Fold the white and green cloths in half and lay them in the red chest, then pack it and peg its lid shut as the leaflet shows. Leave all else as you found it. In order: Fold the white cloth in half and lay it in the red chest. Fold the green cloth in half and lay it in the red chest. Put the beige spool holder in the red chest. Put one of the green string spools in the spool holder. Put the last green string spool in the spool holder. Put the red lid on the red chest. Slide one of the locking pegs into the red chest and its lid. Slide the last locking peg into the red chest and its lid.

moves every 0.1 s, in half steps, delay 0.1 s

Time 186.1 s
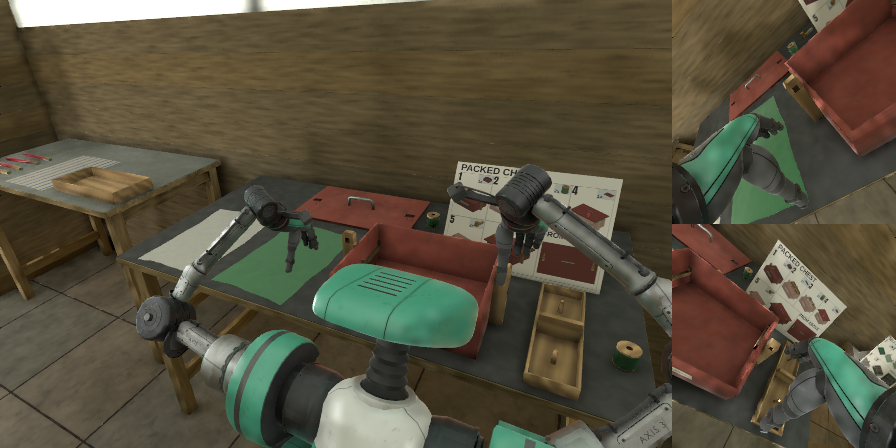C528 R573611411499600501550500586096t515488623i521606624m504606625r487607622l472604602e611608338 L467637469501600501450501413096t515512623i521394624m504394625r488393622l472396602e396644421

hold
Lm500502500
Li498500500m500519499r500511501l500502501
Li496500500m500544485r500542494l502524507
Li495500500m501555462r502564467l506554496
Lm502541456r503551448l507561468
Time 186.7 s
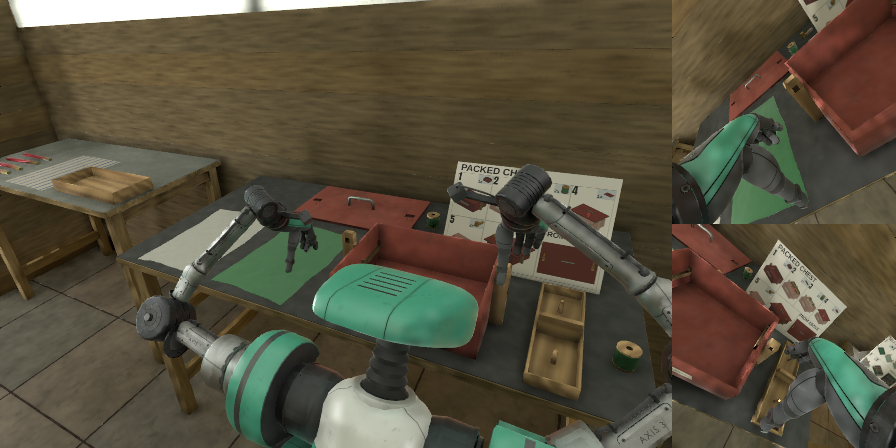C528 R573611411499600501550500586096t515488623i521606624m504606625r487607622l472604602e611608338 L467637469501600501450501413086t515512623i518395624m504427618r487422620l473410608e396644421

Li498500500m502518469l504538454
Ll502512463
Lm500501493l500500483
Lr500500495l501499494
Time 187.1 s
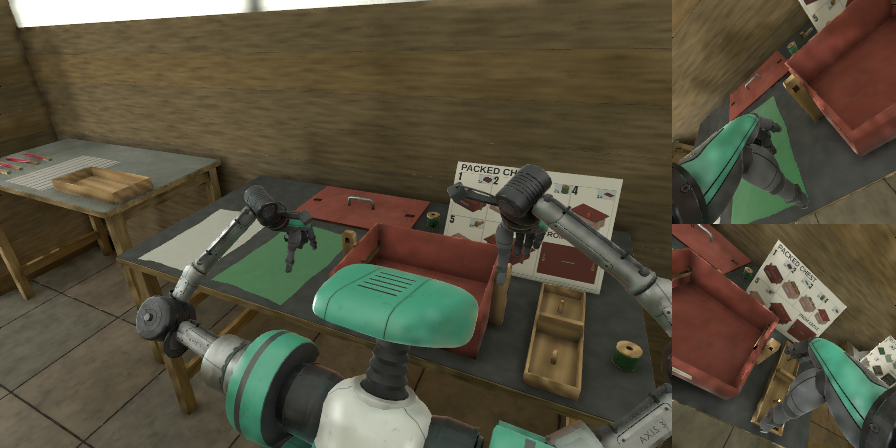C528 R573611411499600501550500586096t515488623i521606624m504606625r487607622l472604602e611608338 L467637469500600501450501413072t515512623i516395624m506456579r490460571l479461563e396644421

Rm500498500
Ri498500500m500481499r500489501l500498501 Lm500500499r500499497
Ri496500500m500456485r500458494l502476507 Lr500500499
Ri495500500m502445462r502437467l506446496
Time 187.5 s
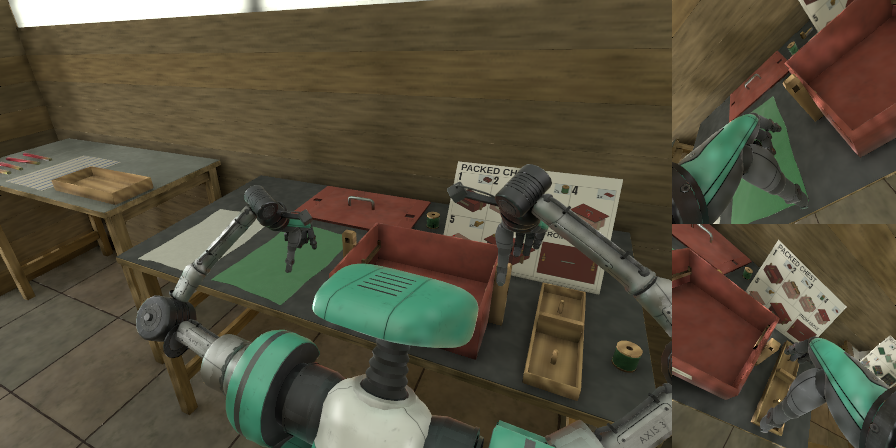C528 R572611411499600501550500586096t515488623i520606624m504594625r487600622l472602603e611608338 L467637469500600501450501413072t515512623i515394624m506456575r490460567l479460559e396644421

Rm502458456r503449447l507439468
Ri498500500m502482469r502476456l505461455
Rr501496479l501489465
Rm500499494l500501483
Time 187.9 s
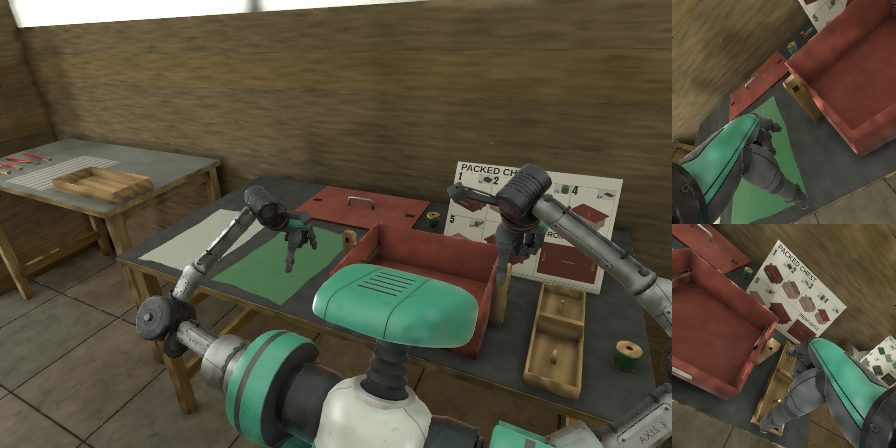C528 R572611411499600501550500586071t515488623i516604624m506544580r490540572l479538570e611608338 L467637469500600501450501413072t515512623i515394624m506456575r490460566l479460559e396644421

Rm500500495r500500498
R499492498r500501496l501500497e500500507 L499492498e499494498
R496478495502500499500e503498518 L498478497502500499500e498482497
R495462494r500500498e501488522 L498460494e498466494
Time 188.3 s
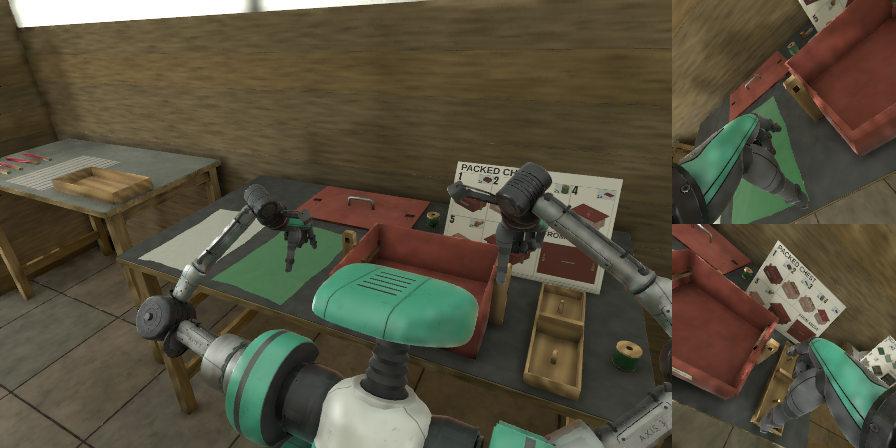C528 R572609411500600501550500586072t515488623i516605624m506544575r490540568l479539560e611608338 L467636469501600501450501413072t515512623i515394624m506456575r490460566l479460559e396643421

R497450492502500499500r500500499e497478520 L498450494502500499500e504462502
R498444494e493472518 L499442496e516472518
R499452498e492472513 L499452498e516476515
R501460502e495470506 L501460502e507468502
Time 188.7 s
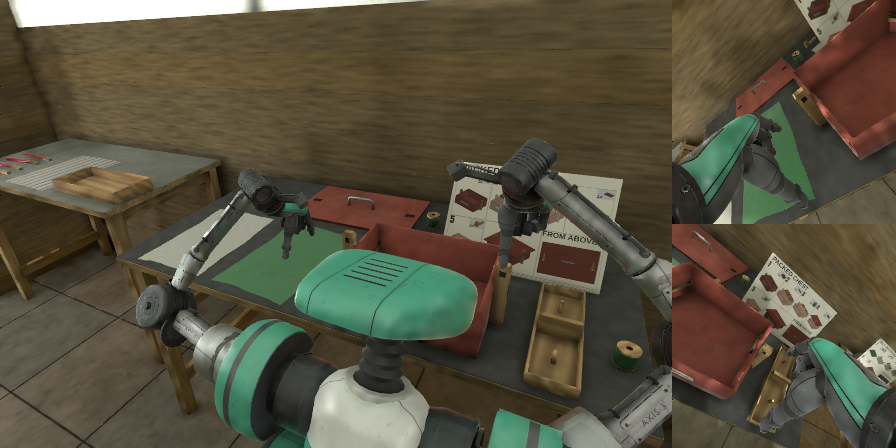C528 R572598409500600502550498586072t515488623i516605624m506544574r490540566l479539560e610603343 L466625468502600502450502413072t515512623i515394624m506456575r490460566l479460559e397637423

R500458500e494466502 L500460500e501458494
R499454498e493464500 L499454498e500452493
R500460500e493466500 L500458500e498452491
R501462502e493470500 L502460503e501456494
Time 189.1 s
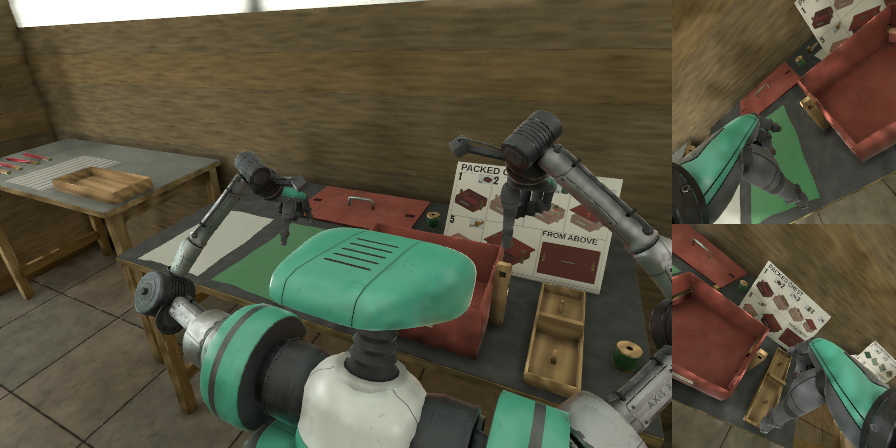C528 R572589409500600502550498586072t515488623i516605624m506544574r490540566l479539560e609596344 L466615468501600502450502413072t515512623i515394624m506456575r490460566l479460559e398629423

R501466504e493472500 L502466503e502462496
R502470503e493476500 L501472502e504470495
R502470503498500501500e493474498 L503472500e504466495
R502476503e495474494 L501474502498500501500e500464493
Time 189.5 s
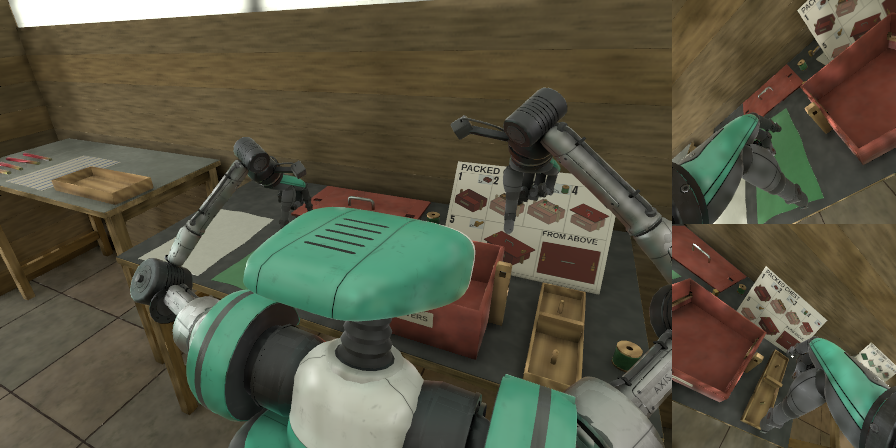C528 R572582410500600502550499586072t515488623i516605624m506544574r490540566l479539560e607590344 L467609468501600501450502413072t515512623i515394624m506456575r490460566l479460559e399621422

R502490503e498484494 L502488503e498474491
R502500503 L502500503e499492496
hold
hold
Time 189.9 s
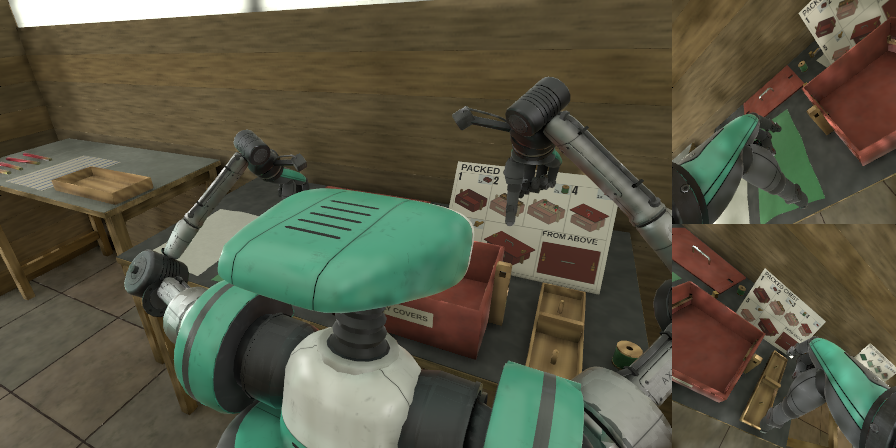C528 R572580410500600501550499586072t515488623i516605624m506544574r490540566l479539560e606586343 L467607469501600500450501413072t515512623i515394624m506456575r490460566l479460559e398615420

hold
R499496498
B500501500
B501506500
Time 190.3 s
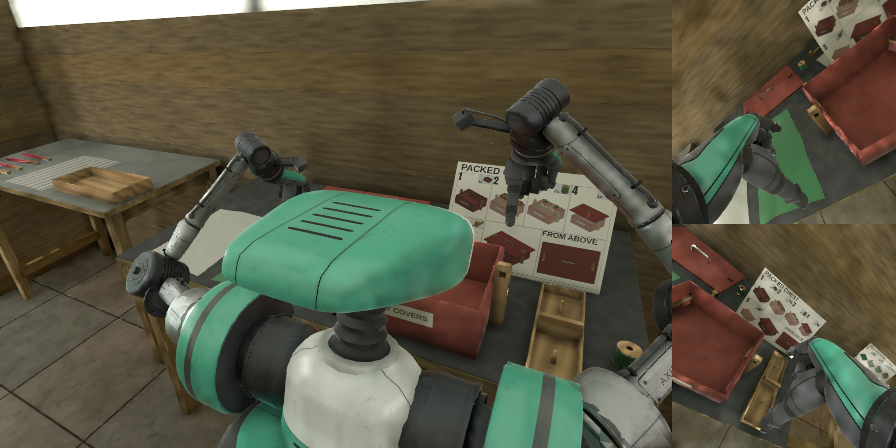C528 R573580411500600501550499586072t515488623i516605624m506544574r490540566l479539560e607587343 L467607469501600501450501413072t515512623i515394624m506456575r490460566l479460559e399616420

B501513500
B502520500
B503526501
B504533501
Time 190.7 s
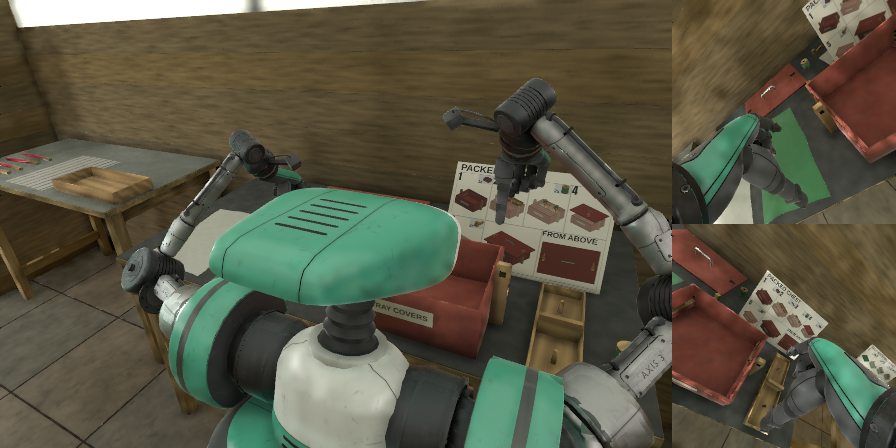C528 R568580414500600501550499586072t515488623i516605624m506544574r490540566l479539560e603587346 L462606472501600501450501413072t515512623i515394624m506456575r490460566l479460559e395616423

B505539501
B506544501
B506549501
B507554501
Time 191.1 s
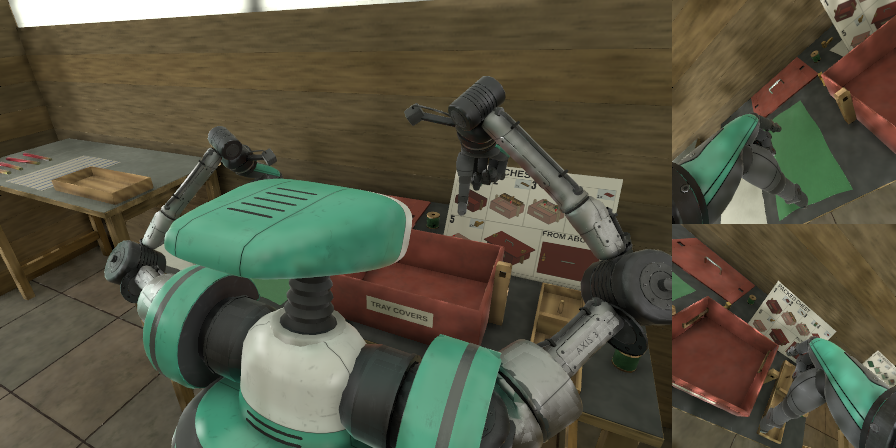C528 R554580425500600501550499587072t515488623i516605624m506544574r490540566l479539560e590587356 L448606483501600501451501413072t515512623i515394624m506456575r490460566l479460559e382616433

B507558501
B507562502
B508565502
B509568501
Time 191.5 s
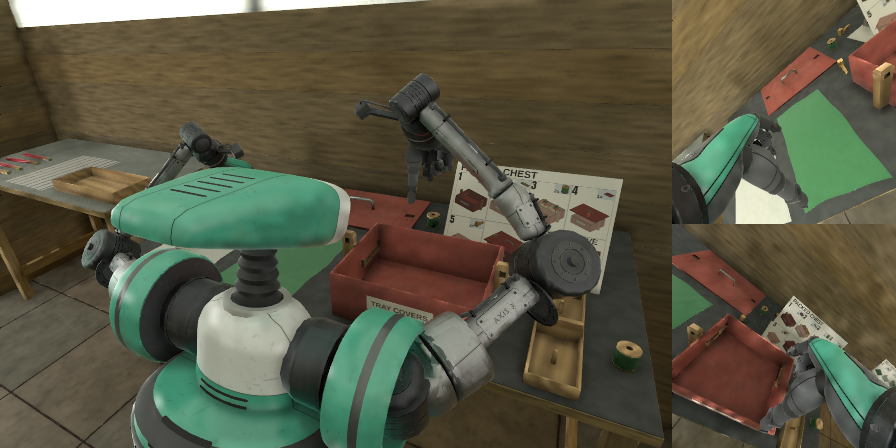C528 R533580441500600501550499587072t515488623i516605624m506544574r490540566l479539560e570587371 L427606498501600501451501413072t515512623i515394624m506456575r490460566l479460559e361616447

B509569501
B508571502
B508571502
B508571501
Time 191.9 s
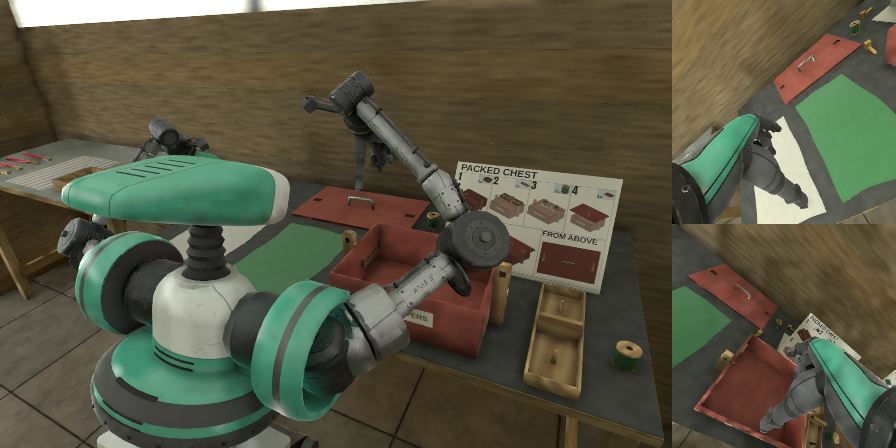C528 R508580459500600501549499587072t515488623i516605624m506544574r490540566l479539560e546587389 L402607516501600501451501413072t515512623i515394624m506456575r490460566l479460559e337616464

B509570501
B509568502
B508566502
B507563501
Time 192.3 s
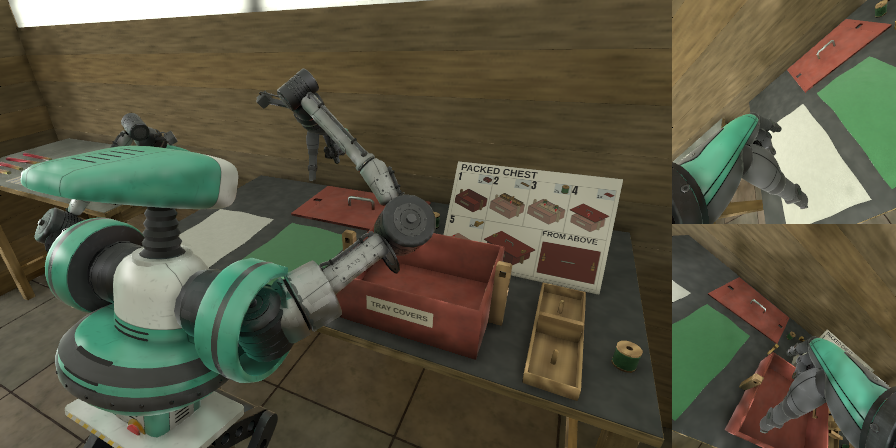C528 R484580477500600501549499587072t515488623i516605624m506544574r490540566l479539560e522586408 L377607534501600501452501412072t515512623i515394624m506456575r490460566l479460559e313616482

B507560501
B507556501
B507552501
B506547501
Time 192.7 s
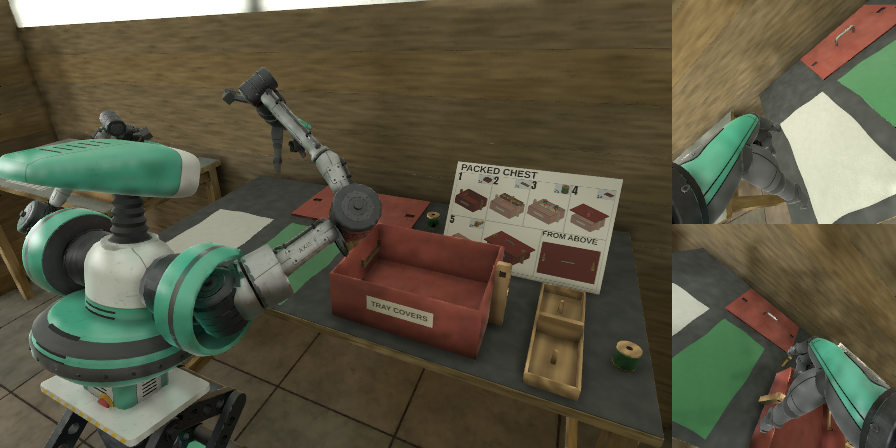C528 R463580492500600501549499587072t515488623i516605624m506544574r490540566l479539560e501586423 L356606548501600501452501412072t515512623i515394624m506456575r490460566l479460559e291616496

B505541501
B504535501
B504529501
B503523501
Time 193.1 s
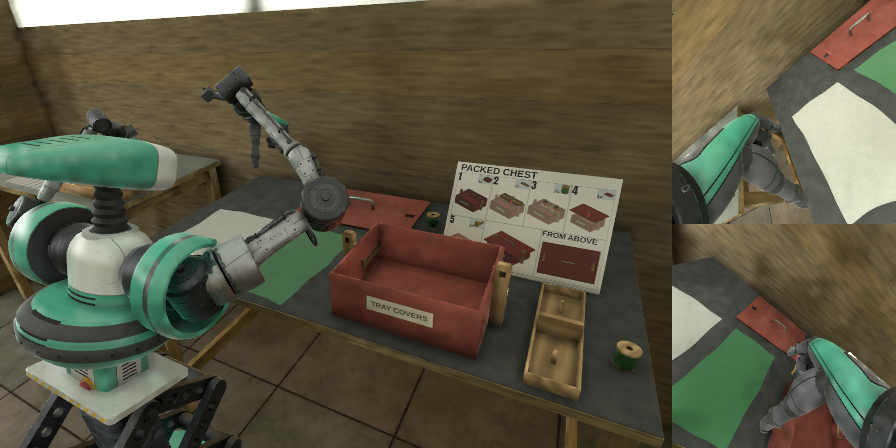C528 R449580502500600501548499588072t515488623i516605624m506544574r490540566l479539560e486586434 L342607558501600500452501412072t515512623i515394624m506456575r490460566l479460559e276616507

B502516500
B501509500
hold
hold
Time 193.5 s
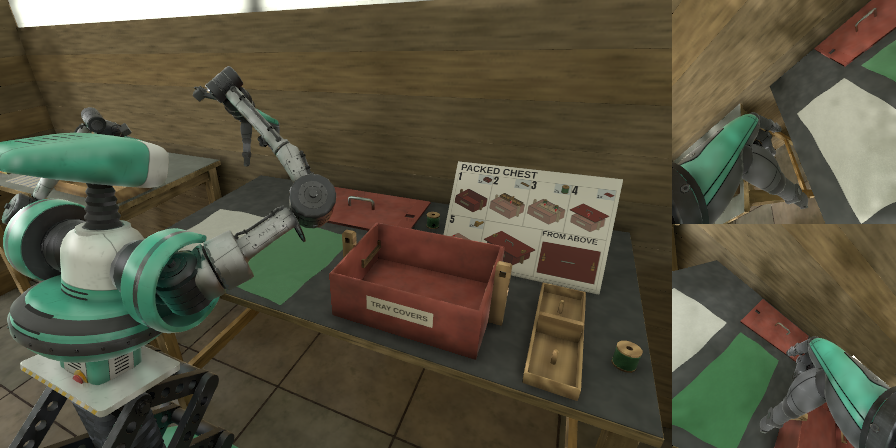C528 R444580506500600501548499588072t515488623i516605624m506544574r490540566l479539560e480586439 L337607562501600500452501412072t515512623i515394624m506456575r490460566l479460559e270616511

hold
hold
hold
hold
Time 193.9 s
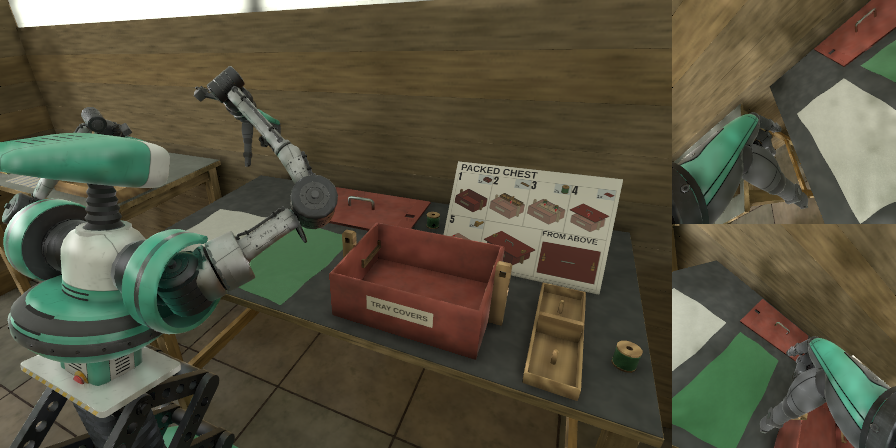C528 R444580506500600501548499588072t515488623i516605624m506544574r490540566l479539560e480586439 L338606561501600501452501412072t515512623i515394624m506456575r490460566l479460559e270616511

hold
hold
R487522512t500504501i500496501e501494494 L511528504t500496501i500504501
R472548526500498500500t500510501i500491501e503494490 L521558512500502500500t500490501i500509501
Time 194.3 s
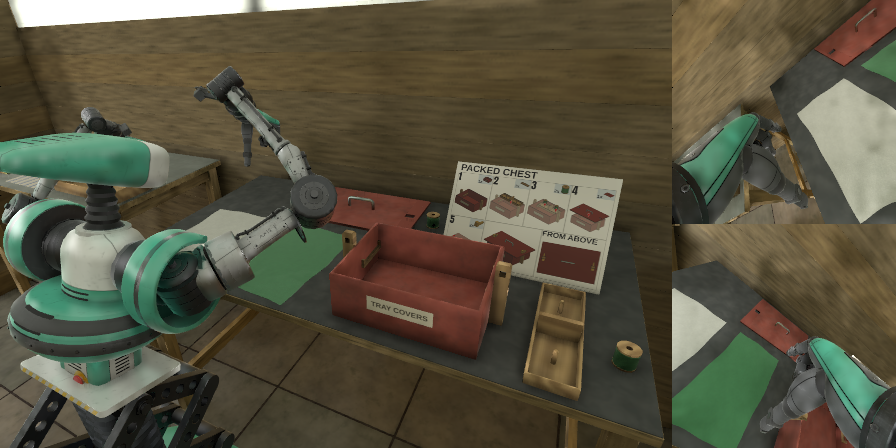C528 R444580506500600501548499588072t515488623i516605624m506544574r490540566l479539560e480586439 L338607562501600501452501412072t515512623i515395624m506456575r490460566l479460559e270616511

R462568536500496500500t500511501i500489501e500490493 L529582519500506500500t500489501i500511501
R458576541500496500500t500513500i500487500e498496501 L533592521500510500500t500487500i500513500
R455580543500494500500t500505501i500494501l500500499e493506518 L535598521500510500500t500495501i500506501m500500499r500500499
R453582544500494500500t500520500i500479500m500500498r500500498l500500498 L537600520500510500500t500480500i500521500m500500497r500500498l500500498
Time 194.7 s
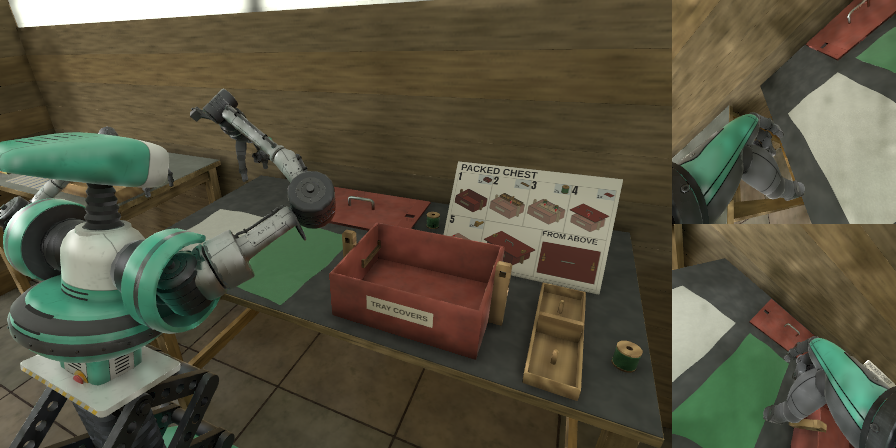C528 R436595514500600501546499589050t515502624i516591625m506544574r490540566l479539560e480585438 L344625565500600500448500415050t515498624i516409625m506456575r490460566l479460559e267617508

R454584546501494502500t500504500i500497500m501500500r500500499l500500499 L537602520500510500500t500496500i500503500m501500500r499500500l500501500
R453582544501494502500t501515499i501485499m500500499r500500499l500500499 L537596523502510499500t501484499i501515499m500500499r500499499l500500499
R452582543500494500500t500497499i500505499m500500501r500500501l500500501 L534592519500510500500t500503500i500495500m500500501r500500501l500500501
R452582543500494500500t499494500i499507500 L529584516500510500500t499506500i499494500m500500501l500500501
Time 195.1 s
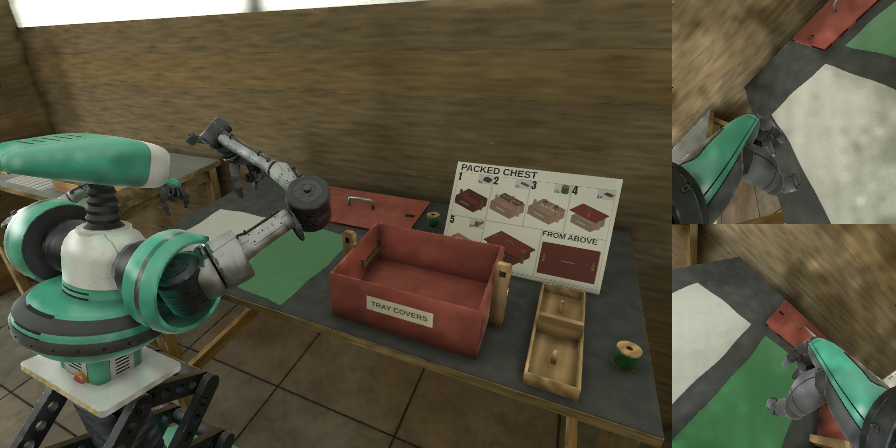C528 R426613524500600500542500591032t516514625i516578625m506544573r490540565l479539558e477590446 L352646570500600500442500419031t516485625i516422625m506456573r490460565l479461558e269624508

R453582544501494502500t499491500i499510500e475528541 L524566512500508500500t499509500i499490500r500500501
R453582544501494502500 L517546510
R453580544502494499500 L511524504503502500500
R453582544502494499500 L503508500
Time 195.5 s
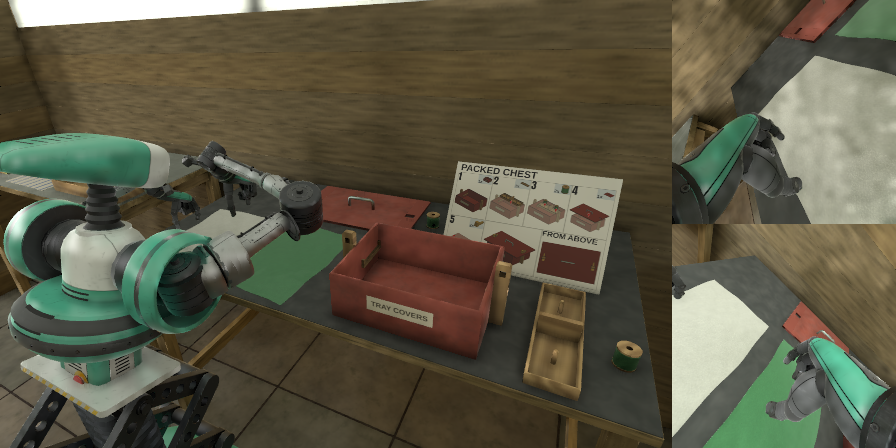C528 R416631534500600500538500593044t515506625i515587625m506544574r490540566l479539559e472597455 L356658573500600500438499421043t515493625i515413626m506456574r490460566l479461560e272631509

R453582544501494502500
R455580543501496502500
R458576541500496500500
R462568536502496499500
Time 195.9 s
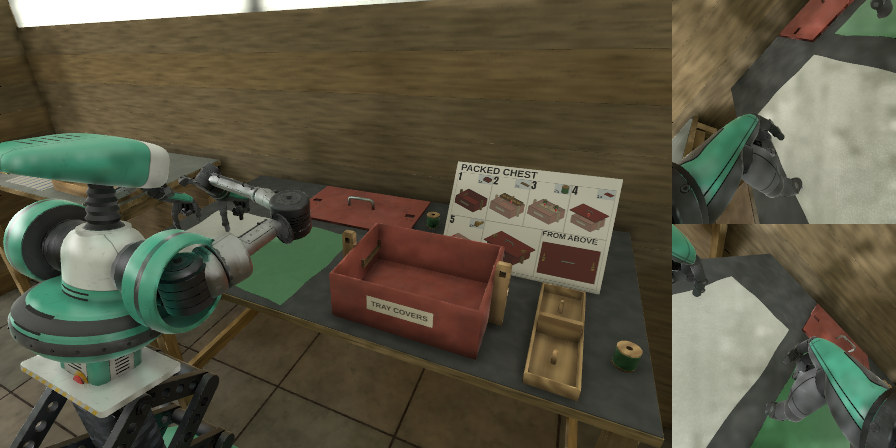C528 R407648543500600500534500594044t515506624i515587625m506544574r490540566l479539559e464605463 L357659573500600501438500422044t515494625i515413626m506456574r490460566l479461560e272632509

R470550527503496500500
R480534520
R490518510
R495508504500500500500
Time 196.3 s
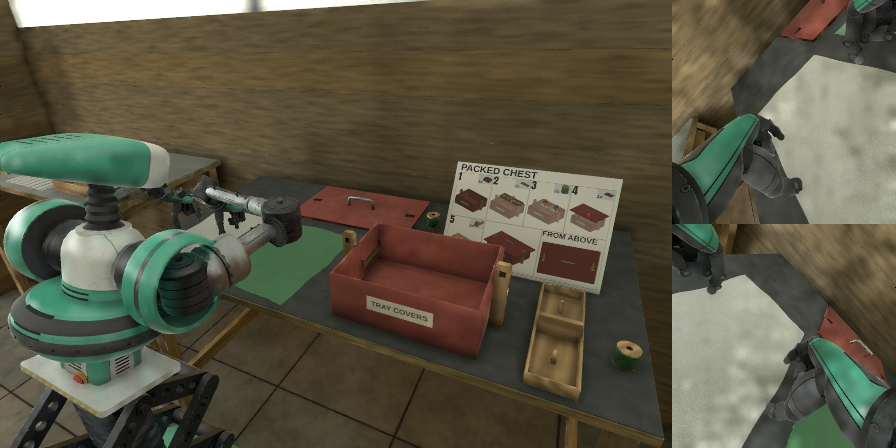C528 R401658549500600500532500595044t515506624i515587625m506544574r490540566l479539559e458611468 L357659573500600501438500422044t515494625i515413626m506456574r490460566l479461560e272632509

R498502501
R500500500
hold
hold
hold
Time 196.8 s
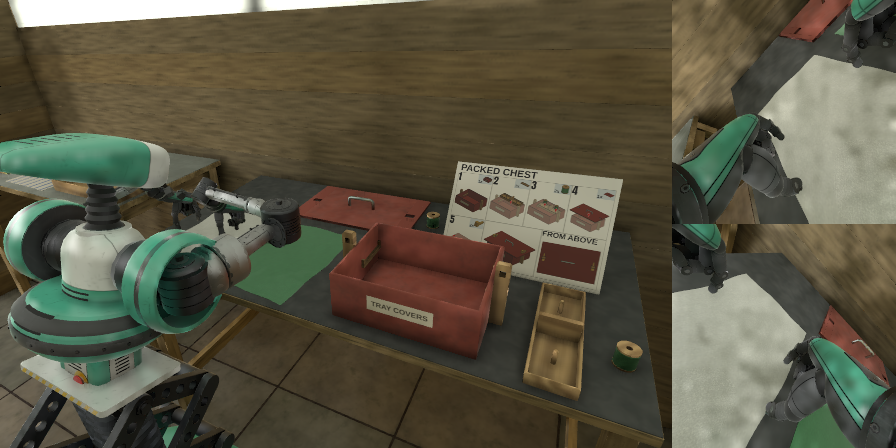C528 R401659549500600500532500595044t515506624i515587625m506544574r490540566l479539559e457611469 L357659573500600501438500422044t515494625i515413626m506456574r490460566l479461560e272632509

hold
R500498500
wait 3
R504512509 L498514514497500500500
R509524518498500501500 L497530527
R509532518 L497536527498502501500
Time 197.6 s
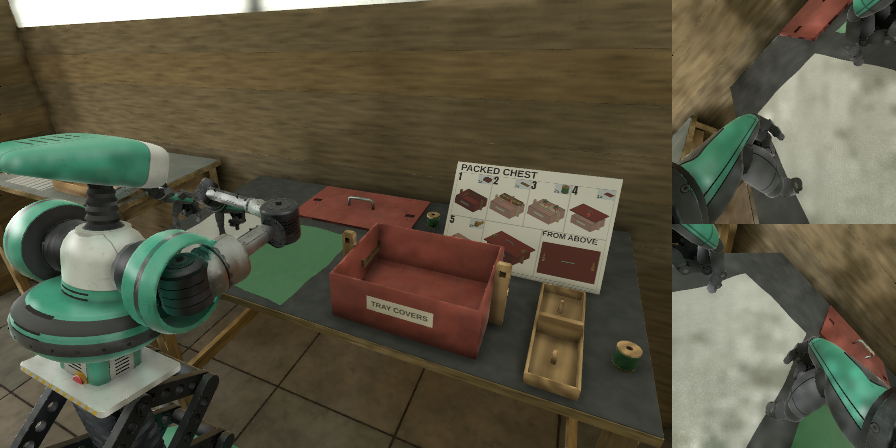C528 R401660550500600500532500595044t515506624i515587625m506544574r490540566l479539559e457612469 L356661575500600499438499422044t515494625i515413626m506456574r490460566l479461560e273632509

R507530512498500501500 L499532518
R502528503 L500528507
R500524500 L500524500
R499516498 L499514498
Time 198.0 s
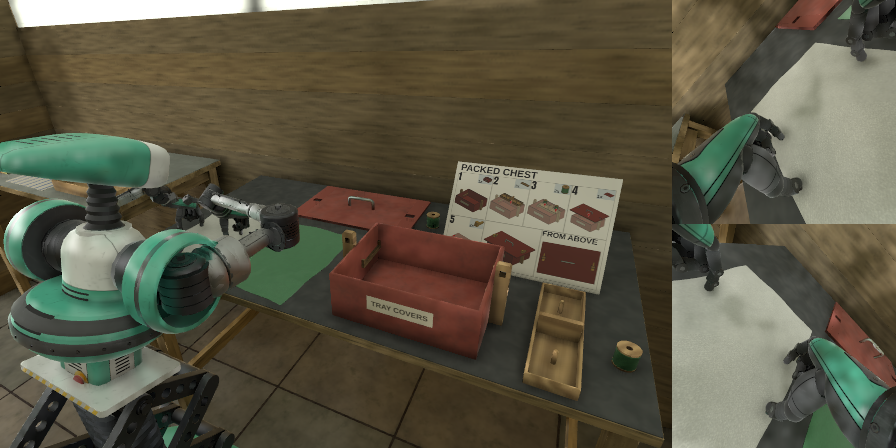C528 R402667553499600499532501595044t515506624i515587625m506544574r490540566l479539559e456615469 L356667578499600499437499422044t515494625i515413626m506456574r490460566l479461560e275635510

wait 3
L499510498
hold
R500500503
Li501499500
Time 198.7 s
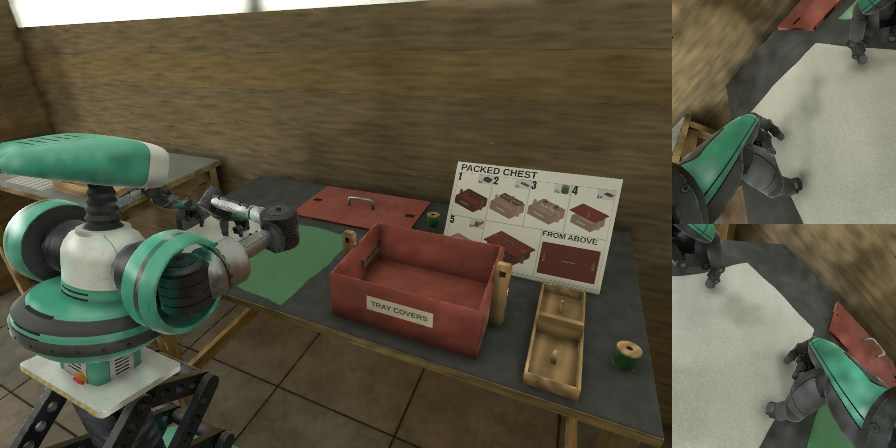C528 R402668552499600499532501595044t515506624i515587625m506544574r490540566l479539559e456616469 L356668578500600500437500422044t515494625i515413625m506456574r490460566l479461560e274636509

Lt501500499
hold
R501500502
hold
R501504502
R500506500 Lt500500501
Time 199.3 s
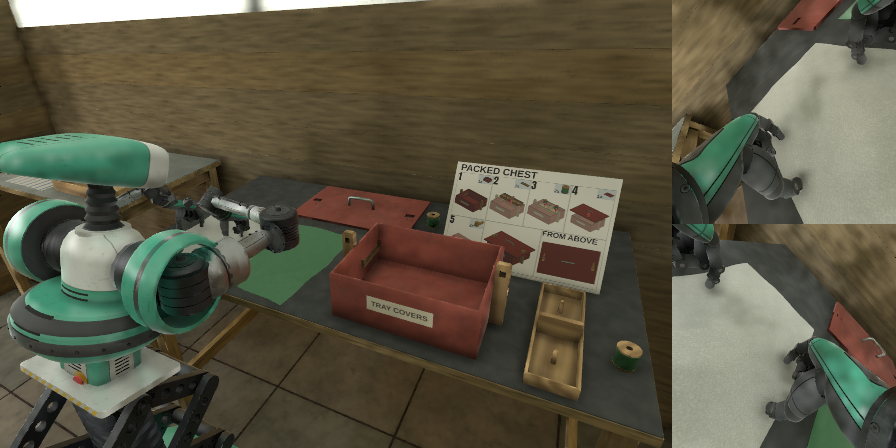C528 R402668553499600499532501595044t515506624i515587625m506544574r490540566l479539559e455616469 L356668578500600501437501422044t515494624i515413625m506456574r490460566l479461560e274636509

hold
hold
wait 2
R500502500t500506500i500494500 L499506498t499496500i500506500
R497502500t500511500i500488500 L498502497t500490500i500512500
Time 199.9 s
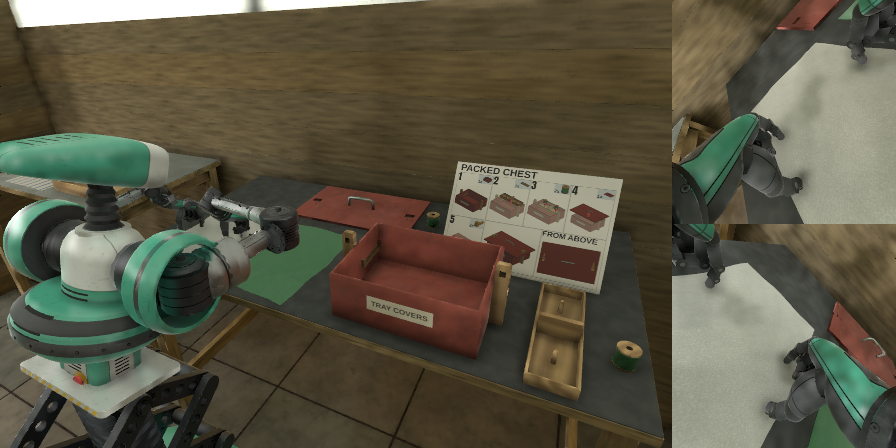C528 R402668553499600500532501595044t515506624i515587625m506544574r490540566l479539559e456617469 L356668578500600500437500422044t515493625i515413625m506456574r490460566l479461560e274636509

R495502496t500512500e498492501 L497500492i500513500
R493502490t500511500i500488500 L496500488t500491500i500513500
R492502489t501509500i501488500 L496502488t500491500i501512500
R493502490t501509500i501488500 L494502489t500492500i501512500
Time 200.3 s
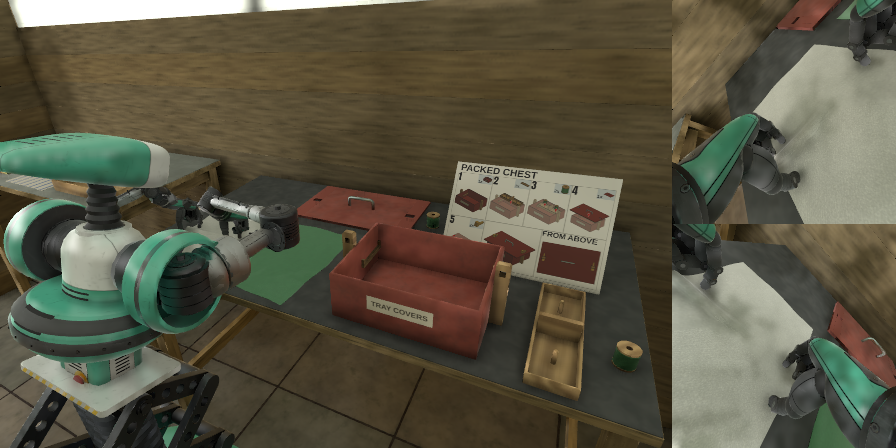C528 R402668552499600500532501595029t514517625i514579625m506544574r490540566l479539559e456615469 L356667577500600500437500422030t515484625i514422625m506456574r490460566l479461560e274635509

R494502492t501509500i500492500 L494502489t500491500i500511500
R494502492t501504499i501493499m500500499r500500499 L496502488t500496500i500507500
R493504490t501510497i501487497m500500497r500500497l500500498 L496502488t500496500i500502500
R493502490t501513496i502482495l501500497 L494504489t500496499i501508498r500500499
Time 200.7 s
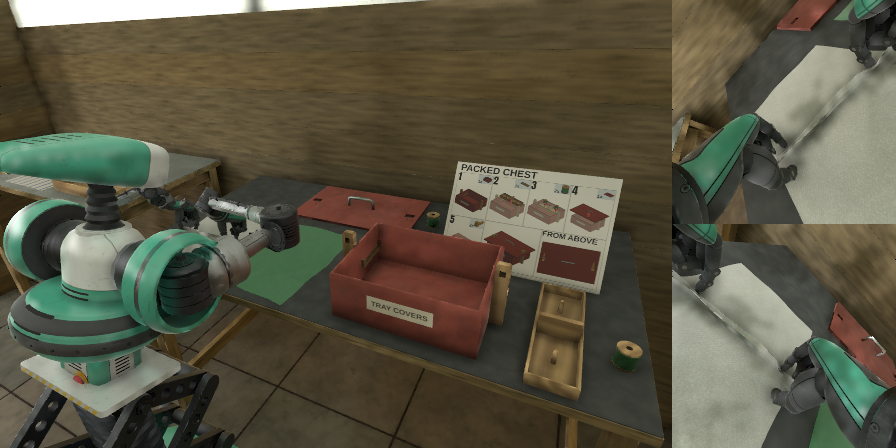C528 R400668550499600499532501595016t515527624i515571626m506544574r490540566l479539559e456615469 L355667575499600500437500422017t515475625i514429626m506456574r490460566l479461560e272633508

R494502492t501511497i502485496m500500497r500500497 L496504488t501491498i502514497m500500497r500500497l500500498
R494500492i501492498m500500497r500500497l501501497 L496502488t500498499i501506499m499500500r499500500l501500500
R494500492t500503500i500497500m500500497r500500497 L497502490t500495499i501507499m500500499r500500499l500500499
R494498492t500503500i500497500m500500497r500500497l500500498 L496500491t500491498i501509498m500500497r500500497l500500498
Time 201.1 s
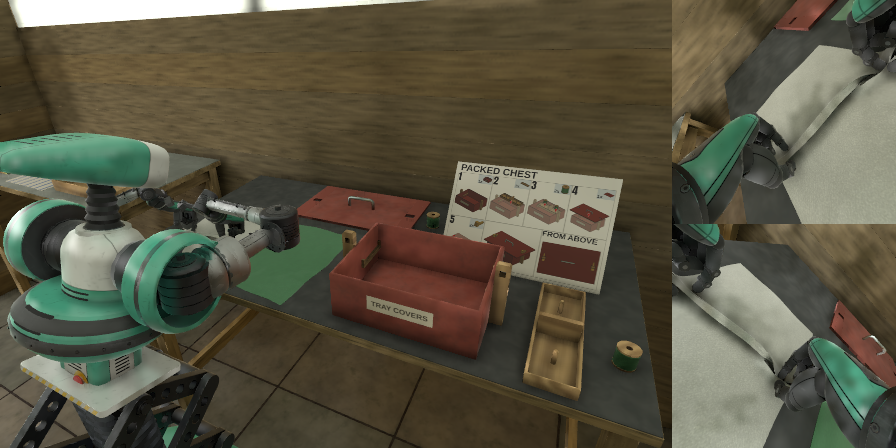C528 R399669549499600499532501595000t516538621i517554622m506544570r490540562l479539556e456616469 L354668573499600500437499422007t516468623i515437625m506456573r490460565l479461558e270632507

R494498492t500502500i500499500m500500497r500500497l500500498 L497500490t501489497i502512496r500500497l501500497
R494500492t500500501i500500501m500500497l500500498 L497500490i502510497m500500497r500500497
R496500495t500498501i500502501m500500497r500501498l500501498 Lt500499500i500502500m500500497r500500497l501499498
Rt499497501i499503501m500501498 Lt499503501i499498501m500500497l500500498
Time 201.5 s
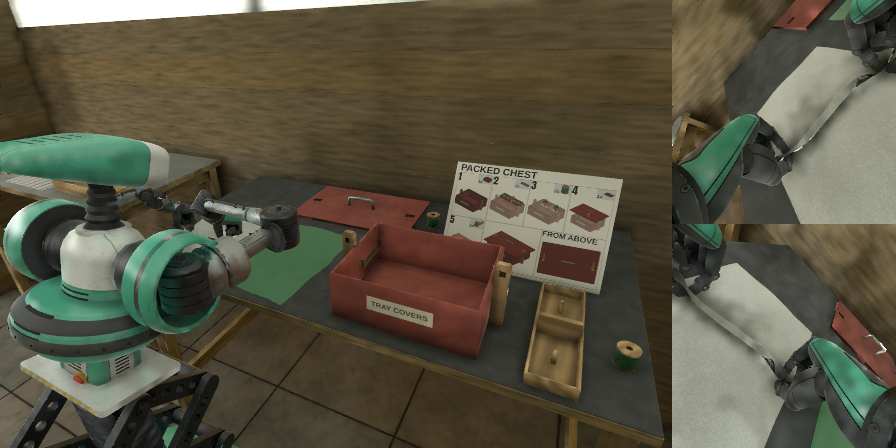C528 R398669547499600499532501595000t516538622i517554623m506544566r490540559l479540553e456616469 L354668571499600499437499422000t516460621i517445622m506456570r490460562l479461556e269630506

Rt499497501i499502501m500500501r499502500l500501500 Lt499504502i499497502m500500497r500499497l500500498
Rt499497501i499502501m500500503r500501502l500500502 Lm500499498r500499499l500499499
Ri500502501m500499504r500500503l500499503 Lt500503501i500497501m500499500r500498500
Rt500498501m500500504r500500503l501499503 Lt500501501i500499501m500500502r500499502l500500501
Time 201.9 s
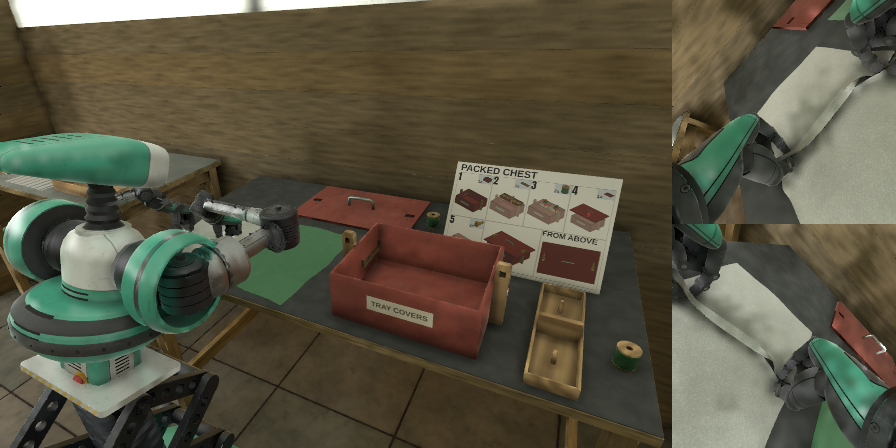C528 R397669547499600499532501595000t515535623i516556624m507544566r490541558l478541553e456616469 L354668571499600499437499422000t515464623i516443624m507456566r490460559l479460554e268630506

Ri500502501m500500503r500500503 Lm500501503l500500502
R499502498m500500503l501500502 Li499499500m500501503r500501502l500501502
Ri499502501r500500502 Lm500500503r500501502l500500502
Li500499500r500501502
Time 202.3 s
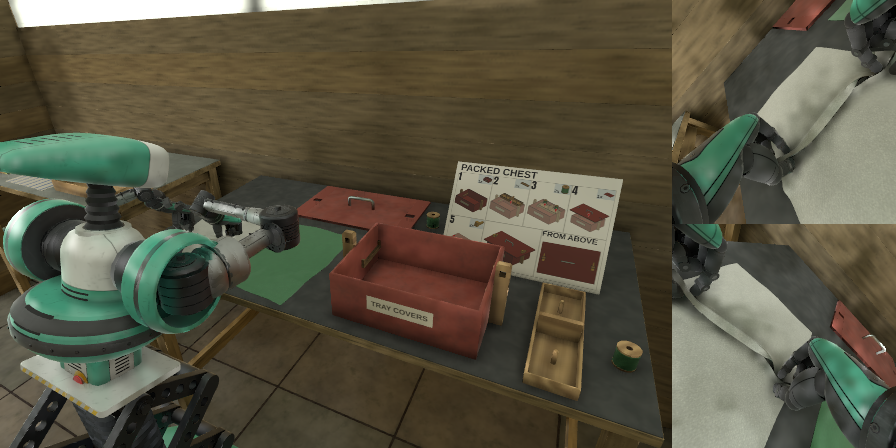C528 R397669547499600499532501595001t515534624i516557624m507544570r490541562l479540556e456616469 L354668571499600499437499422001t515465624i516442625m507457569r490459561l478460556e268630506

Rm500500501r500499501l500499501 Lm500500502l501500502
Rr500499501 Lr500500502
Rt500501500i500499500 Lt500498499i500501500
R502502499t500505499i500496499m500500499r500500499l500501499 Lt500495499i500504499m500500499r499499499l500500499
Ri501496499m500500497r500500497l500501498 Lt500495499i500505499m500500497r500500497l500500498
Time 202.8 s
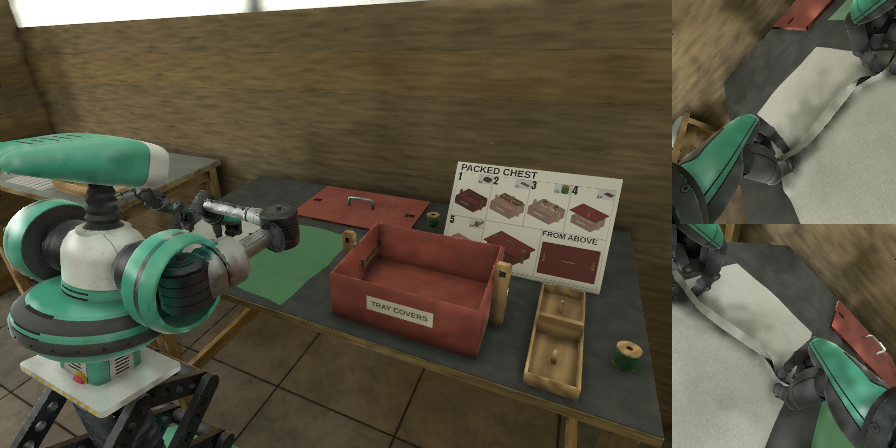C528 R397668547499600499532501595001t515534624i516557625m507543572r490540564l479539558e456616469 L354668571499600499437499422000t515464624i516442625m507457572r491460564l479460558e268630506

R502500499t501505499i501496499l501500498 L499498498
R500498500t500503499m500500497r500500497l500501498 L499496498t500498499m500500497r500500497l500500498
R500496500i500497499m500500497r500501498l500501498 L500494500t500497499i500503499m500500497l500500498
Rl500501498 Lr500499498l500499498
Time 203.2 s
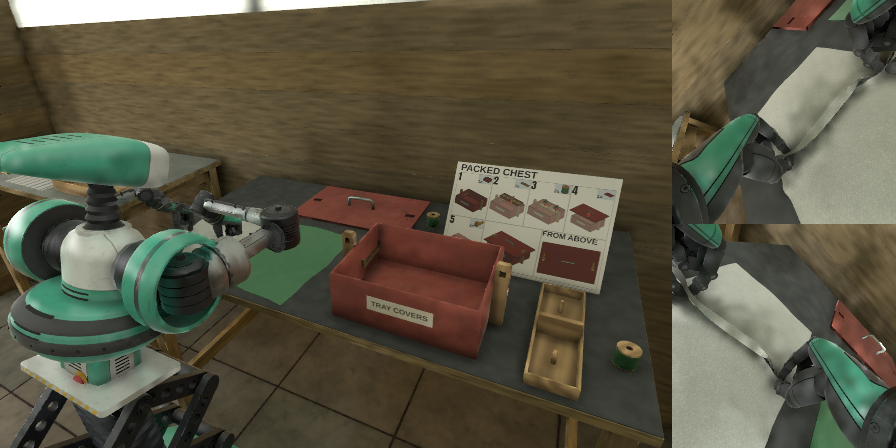C528 R397668547499600499532501595000t515539623i517554624m507544568r490540561l479540555e456616469 L354667571499600499437499422000t515461623i516445624m507456568r490460561l479460555e268630506

R500496500m500501498r500501498 L500496500m500499498r500499498l500499498
Rl500500499
R500496500r499501499 L499496498r499499499
R499494498m500500499 L500494500
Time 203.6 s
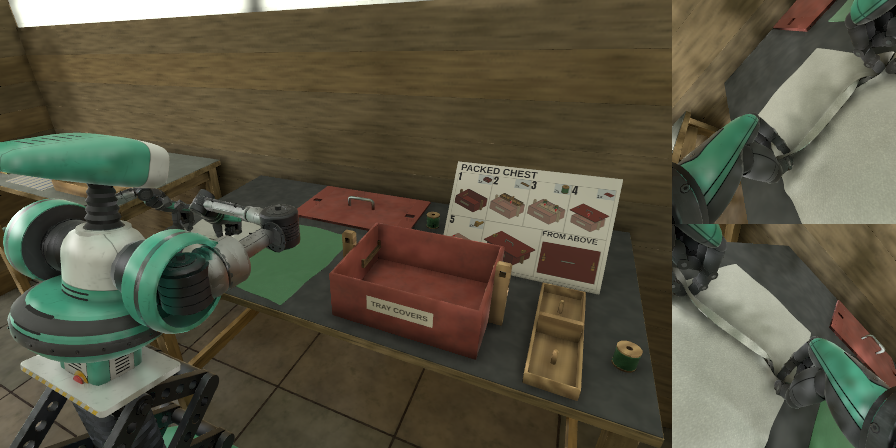C528 R397668547499600499532501595000t515538623i517554624m507545566r490541559l478541553e456616469 L354667571499600499437499422000t515461623i516445624m507455566r490459559l478459553e268630506

R499490498 L500490500
R500484500 L500484500
R500476500 L500476500
R502470499 L500470500
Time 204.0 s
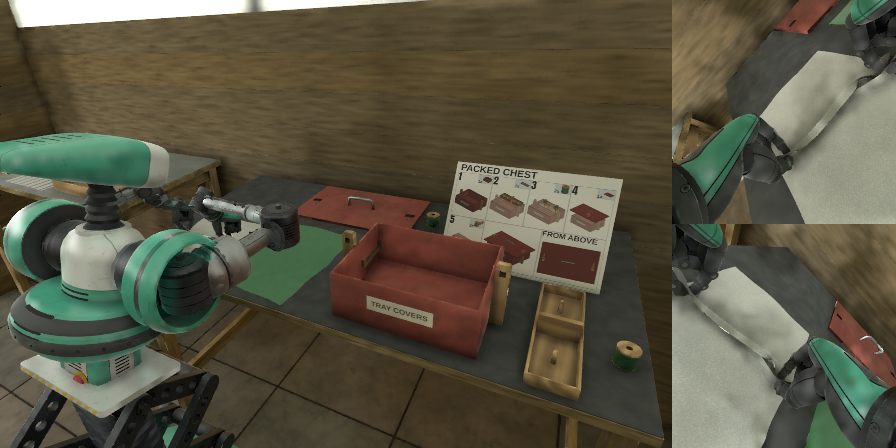C528 R397665547499600499532501595000t515538623i517554624m507545565r490542558l478541553e456615469 L354664571499600499437499422000t515461623i516445624m507455566r490458558l478459553e269629506

R502466499 L500466500
R500462500e498476501 L500462500
R500462500 L500462500
R500466500 L500466500
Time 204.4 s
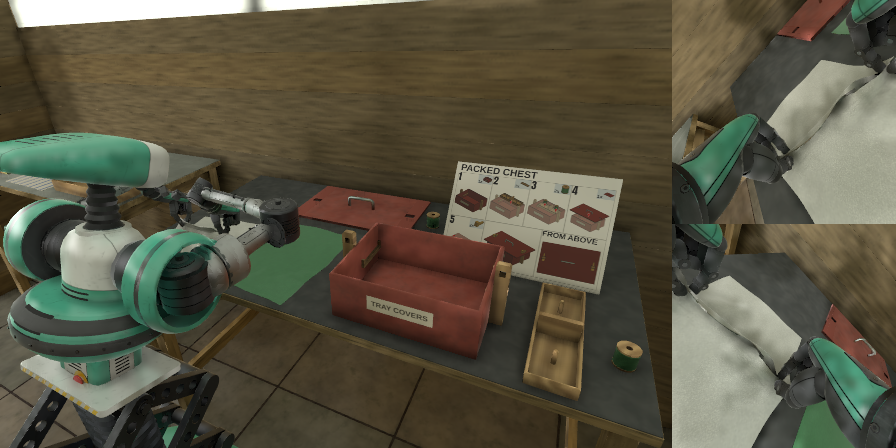C528 R397658547499600499532501595000t515538623i517554624m507545565r490542558l478541553e456611469 L354657571499600499437499422000t515461623i516445624m507455566r490458558l478459553e269629507

R500476500 L500476497
R500484500 L502484499
R500492500 L500490500
R500496500
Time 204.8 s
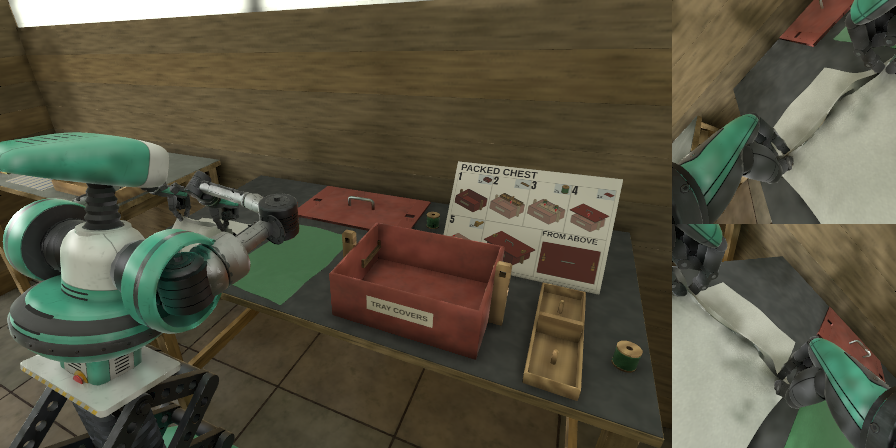C528 R397653547499600499532501595000t515538623i517554624m507545565r490542558l478541553e456609469 L354652571499600499437499422000t515461623i516445624m507455566r490458558l478459553e270628508

hold
hold
hold
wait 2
R500468500 L500470500
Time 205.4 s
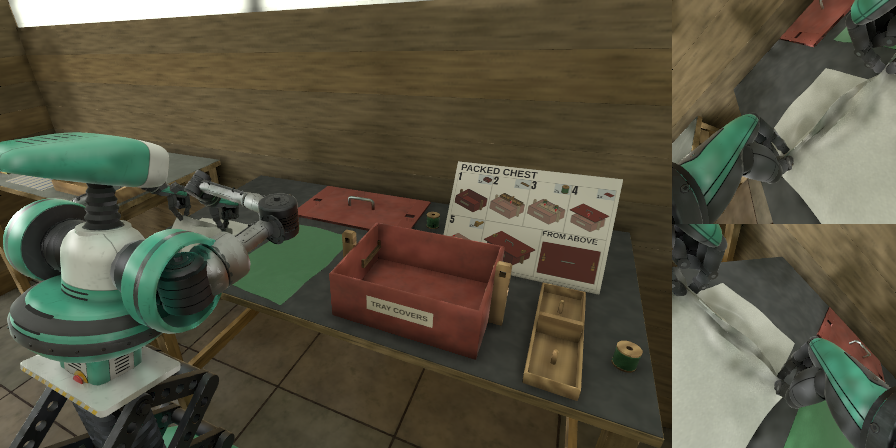C528 R397653547499600499532501595000t515538623i517554624m507545565r490542558l478541553e456609469 L354652571499600499437499422000t515461623i516445624m507455566r490458558l478459553e270628508

R500438500 L500440500
R500416497 L500418500
R499412496e493456500 L500414497
R498406494502500499500e490450500 L498408494
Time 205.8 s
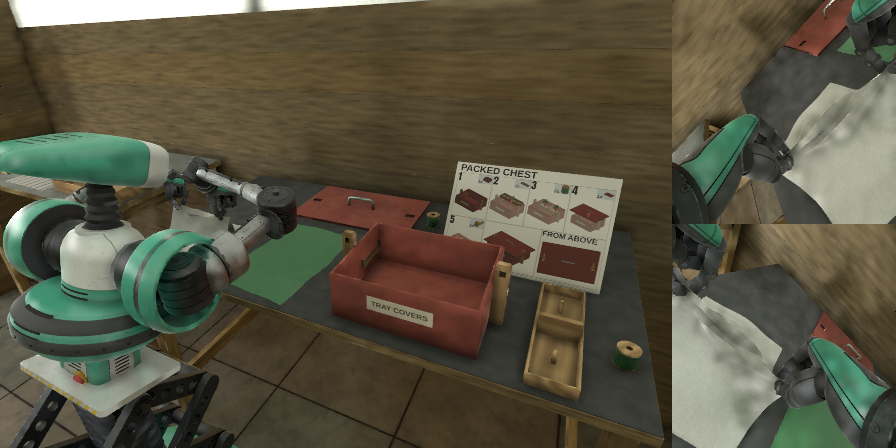C528 R397640546499600499532501595000t515538623i517554624m507545565r490542558l478541553e455604469 L354639571499600499437499422000t515461623i516445624m507455566r490458558l478459553e273627511

R494404492503500498500e489452498 L496406491502500499500
R491398484505500496500e488452497 L489400486505500496500
R489394478508500497500e488450494 L487394480505500494500
R485392473508500497500e485450493 L487392475507500492500
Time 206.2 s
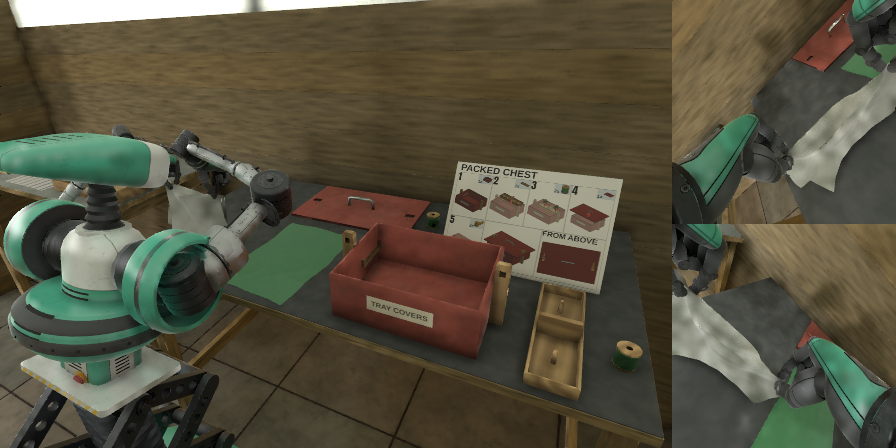C528 R396619544501600502532498595000t515538623i517554624m507545565r490542558l478541553e453594469 L352619568501600502437502422000t515461623i516445624m507455566r490458558l478459553e278624516

R485392473508500497500e484448489 L487392472508500494500e519466519
R489396471508500497500e486436481 L487394472506500495500e515454517
R493394468510500497500e492426469 L493392470508500494500e507436510
R516408458509500496500e511434457 L515406459506500495500e510436510
